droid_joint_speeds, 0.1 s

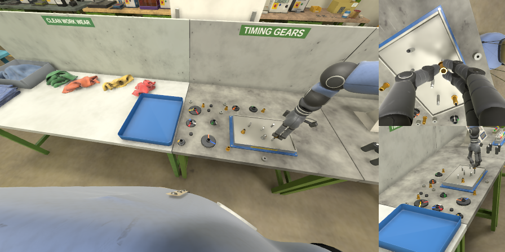R joints 110 49 -125 116 -67 5 -7, 663 -315 98, -3 1 -100, -94 34 3, 4, tips 0 -15 176, 15 11 178, -15 12 178. Torso joints 709. Base. Camera 125 19 706, 55 21 -81, 35 -93 -1

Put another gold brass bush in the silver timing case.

[-0.02, 0.01, 0.00, 0.00, 0.01, -0.02, -0.01, 1.00, 0.000, 0.000, 0.000, 0.000, 0.000, 0.000, 0.000, 0.000, 0.000, 0.000, 0.000, 0.000, 0.00]
